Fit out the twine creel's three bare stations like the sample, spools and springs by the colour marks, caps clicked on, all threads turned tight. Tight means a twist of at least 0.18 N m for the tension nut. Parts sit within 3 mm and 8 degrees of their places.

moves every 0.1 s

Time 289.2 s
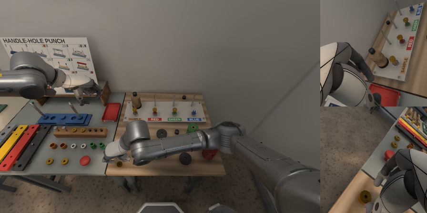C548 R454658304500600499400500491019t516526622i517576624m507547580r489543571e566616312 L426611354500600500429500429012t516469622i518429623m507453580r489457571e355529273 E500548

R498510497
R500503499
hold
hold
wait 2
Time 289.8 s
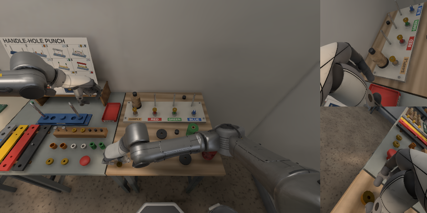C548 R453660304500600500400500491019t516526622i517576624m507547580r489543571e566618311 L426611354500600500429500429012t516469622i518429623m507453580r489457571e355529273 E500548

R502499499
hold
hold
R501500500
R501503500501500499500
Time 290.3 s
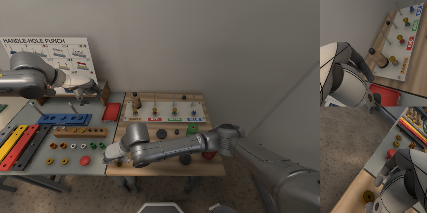C548 R454660304499600500400499491019t516526622i517576624m507547580r489543571e566618311 L426611354500600500429500429012t516469622i518429623m507453580r489457571e355529273 E500548

R501506500
R500508499
R501509499
R501507499
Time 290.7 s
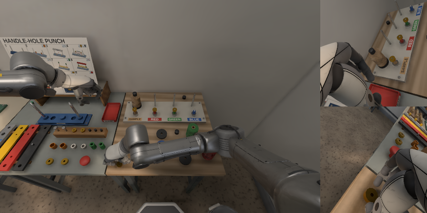C548 R453664304501600500400501491019t516526622i517576624m507547580r489543571e565619310 L426611354500600500429500429012t516469622i518429623m507453580r489457571e355529273 E500548

R501505500
hold
hold
hold
R501500499t501503500i501496500
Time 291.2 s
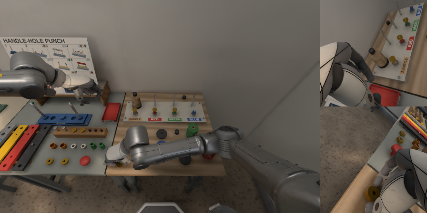C548 R453665304500600500400500491019t516526622i517576624m507547580r489543571e566620310 L426611354500600500429500429012t516469622i518429623m507453580r489457571e355529273 E500548

Rt501507500i501493500
Rt501510500i501490500
Rt500501500i500498500
Rt500503499i500496498m500500498r500500499
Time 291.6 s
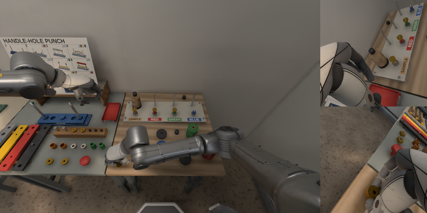C548 R453665304500600500400500491010t517532622i518570624m507547580r489543571e566620310 L426611354500600500429500429012t516469622i518429623m507453580r489457571e355529273 E500548

Rt500506498i501494497m500500496r500500497
Rt500507498
Rt500507498i501494498m500500497r500500497
Rt500506498m500500497r500500497
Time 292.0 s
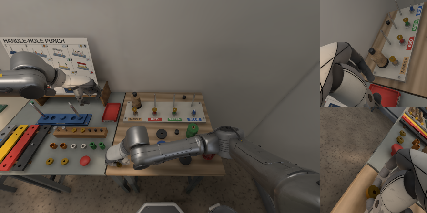C548 R454665304500600500400501491009t517532622i518569623m507547576r489543568e566620309 L426611354500600500429500429012t516469622i518429623m507453580r489457571e355529273 E500548

Rt500506499m500500497r500500497
Rt500506499m500500497r500500497
Rt500506499m500500497r500501497
hold
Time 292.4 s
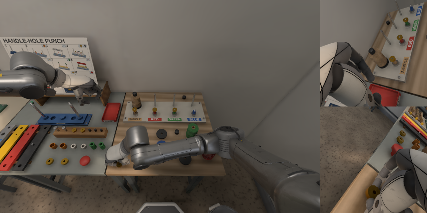C548 R453665304500600500400500491009t517533622i518569623m507547572r489543564e566620309 L426611354500600500429500429012t516469622i518429623m507453580r489457571e355529273 E500548

R501496499t500506498m500500497r500501497
R501491499
R504484501
R509478505t500506498m500501498r500502499
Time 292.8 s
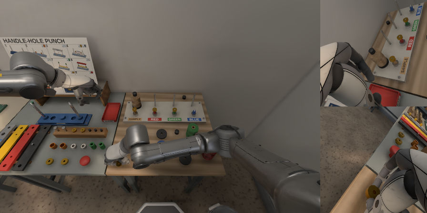C548 R454662305500600500400500491009t517533622i518569623m507547570r489544561e566618311 L426611354500600500429500429012t516469622i518429623m507453580r489457571e355529273 E500548

R518474512500501500500
R528472519500502500500
R536474525500502500500
R540477528500502500500
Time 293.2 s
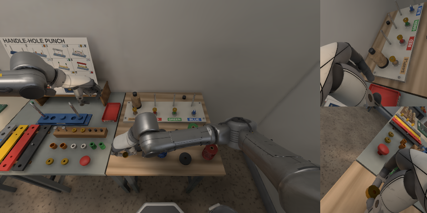C548 R464652312500600501400500493009t517533622i518569623m507548568r489546561e576611315 L426611354500600500429500429012t516469622i518429623m507453580r489457571e355529273 E500548

R541481529499502500500
R542483530499502500500
R543485531500502499500
R543486531500502499500
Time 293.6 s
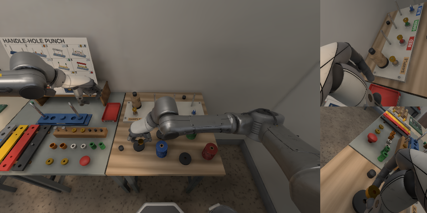C548 R481645325500600501400500496009t517533622i518569623m507548568r489546561e592601316 L426611354500600500429500429012t516469622i518429623m507453580r489457571e355529272 E500548

R544488531500502500500
R544489531500502500500
R544491531500503499500
R543491531t500506499m500501500
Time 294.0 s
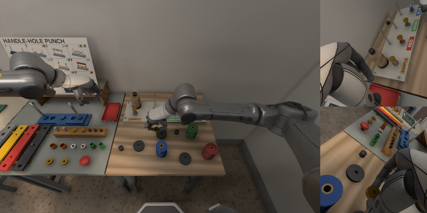C548 R498640338500600501400500499009t517533622i518569623m507548568r489546561e607591314 L425611354500600500429500429012t516469622i518429623m507453580r489457571e355529272 E500548

R544492531500502500500
R544494532500502500500
R544495532500503500500
R544496532
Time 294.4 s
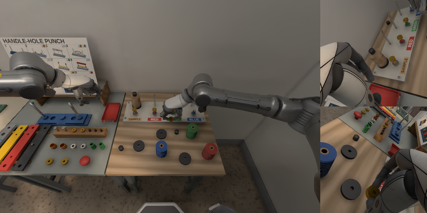C548 R514638349500600501400500502010t517533622i518569623m507549568r489546561e618583310 L425611354500600500429500429012t516469622i518429623m507453580r489457571e355529272 E500548

R545497531500502500500
R544499531500503499500t500506498
R544502531500503499500t500506498
R543505531500502499500t500506498
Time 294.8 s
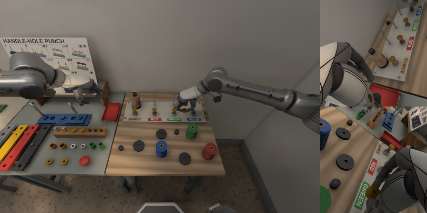C548 R534638365500600500400500506010t517533622i518569623m507549568r489546561e623578307 L425610354500600500429500429012t516469622i518429623m507453580r489457571e354529272 E500548

R540509528500502500500t500506498
R534514524500502500500t500506499
R525516517t500506499
R514516509t500506499
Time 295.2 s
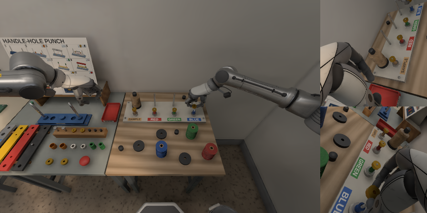C548 R548643375500600500400500508010t517533622i518569623m507549568r489546561e624580306 L425610354500600500429500429012t516469622i518429623m507453580r489457571e354529272 E500548

R506511503t500506498
R502505500t500506498
Rt500506498
Rt500506498
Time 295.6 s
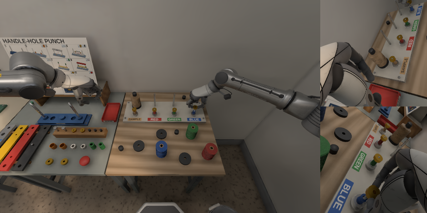C548 R549647376500600500400500508010t517533622i518569623m507549568r489546561e623581306 L425610354500600500429500429012t516469622i518429623m507453580r489457571e354529272 E500548

Rt500506498
R500499499t500506498
Rt500506499
R499499499t500506499
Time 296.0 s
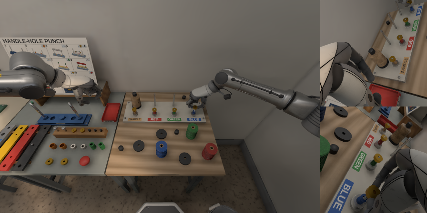C548 R549647376500600500400500508010t517533622i518569623m507549568r489546561e623581306 L425610354500600500429500429012t516469622i518429623m507453580r489457571e354529272 E500548

Rt500506499
Rt500506498
Rt500506498
Rt500506498
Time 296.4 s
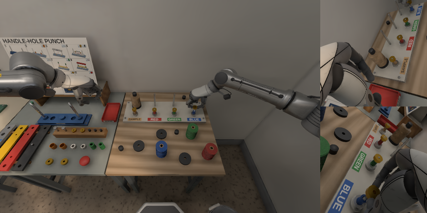C548 R549647376500600500400500508010t517533622i518569623m507549568r489546561e623581306 L425610354500600500429500429012t516469622i518429623m507453580r489457571e354529272 E500548

Rt500506498i501493498
R500501498t499507498
R501504498t499507498
R501505499t499507498
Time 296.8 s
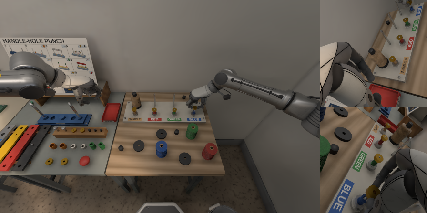C548 R549647376500600500400500508010t517533622i518569624m507549568r489546561e623582306 L425610354500600500429500429012t516469622i518429623m507453580r489457571e354529272 E500548

R501505499t499507498i501492497
R500506499t499507498
R500507499t499507498
R500506499t499507498
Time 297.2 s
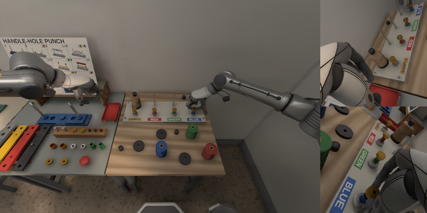C548 R549650376500600500400500508010t517533622i518568624m507549568r489546561e622583306 L425610354500600500429500429012t516469622i518429623m507453580r489457571e354529272 E500548

R500504499500502500500t499507498i501493497
R500501499500508500500t499508498
R501501499500515500500t500508498i501494498
R501500499500519500500t500508498e509498492
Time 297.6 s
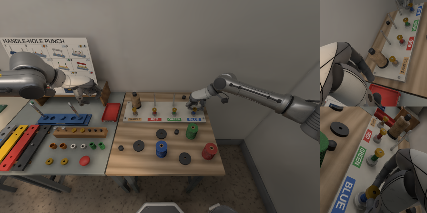C548 R549651376500600500402500518010t517532622i518567623m507549568r489546561e624584304 L425611354500600500429500429012t516469622i518429623m507453580r489457571e354529272 E500548

R501500498500520500500t500508498
R501501498501520500500t500508498
R500501499501519500500t500506499i501495499
R501500498500512500500t500502500i500498500
